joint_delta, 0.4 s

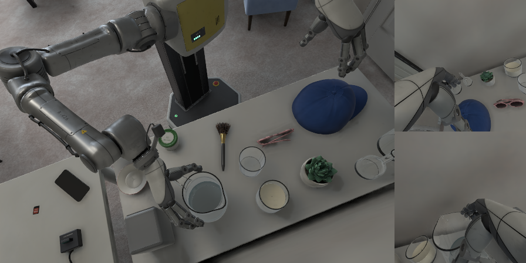R joints -34 113 33 100 -90 28 -93, 618 -453 187, 52 54 -67, 72 -70 -1, 104, tips 8 -16 129, 25 118 132, 6 119 132, -11 119 128. L joints 110 43 -64 107 82 -98 87, 599 -17 309, 0 0 -100, -100 0 0, 104, tips 9 10 133, 25 -112 135, 6 -113 135, -11 -113 131. Torso joints 628. Camera 740 -468 773, -39 19 -90, 65 75 -13

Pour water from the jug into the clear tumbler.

R541425539496527591415500t500499500i500500500m500499500r500500500
